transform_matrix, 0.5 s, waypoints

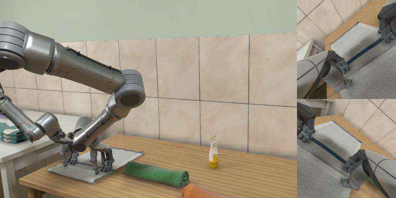R 560 -105 21, -10 0 -99, 99 -1 -10, 26, tips 15 29 134, 25 71 135, 7 72 135, -11 72 131. L 561 84 20, -10 0 -99, -99 1 10, 26, tips 15 -29 134, 25 -71 135, 6 -72 135, -11 -73 132. Base. Camera -472 -1025 592, 83 52 -19, 53 -85 -5
right matrix: 0.009 0.995 -0.101 0.560 1.000 -0.009 0.003 -0.105 0.003 -0.102 -0.995 0.021; gripper: 0.026; thumb: 0.015 0.029 0.134; index: 0.025 0.071 0.135; middle: 0.007 0.072 0.135; ring: -0.011 0.072 0.131
left matrix: -0.005 -0.995 -0.104 0.561 -1.000 0.005 0.003 0.084 -0.002 0.104 -0.995 0.020; gripper: 0.026; thumb: 0.015 -0.029 0.134; index: 0.025 -0.071 0.135; middle: 0.006 -0.072 0.135; ring: -0.011 -0.073 0.132
base: 0.000 0.000 0.000

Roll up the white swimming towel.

right matrix: 0.009 0.996 -0.083 0.554 1.000 -0.009 -0.001 -0.105 -0.002 -0.083 -0.997 0.020; gripper: 0.055; thumb: 0.013 0.013 0.134; index: 0.025 0.089 0.135; middle: 0.006 0.089 0.135; ring: -0.011 0.085 0.131
left matrix: -0.005 -0.997 -0.077 0.556 -1.000 0.005 0.000 0.084 0.001 0.077 -0.997 0.019; gripper: 0.057; thumb: 0.012 -0.012 0.133; index: 0.025 -0.090 0.135; middle: 0.006 -0.090 0.135; ring: -0.012 -0.086 0.132
